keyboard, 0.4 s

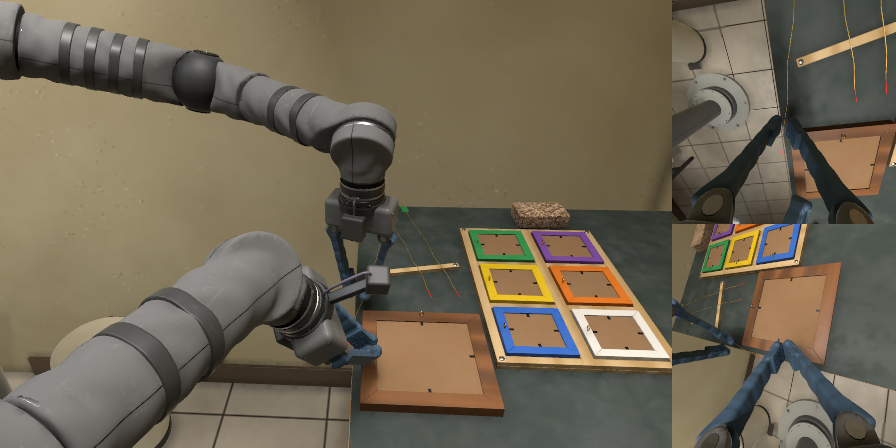R 33 482 495, 47 78 42, 29 31 -90, 0. L 30 499 645, -1 100 0, 94 1 -34, 9. Camera 538, -1 51 86, 100 1 0

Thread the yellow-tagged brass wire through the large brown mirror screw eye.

R> f3 L> d1 f5
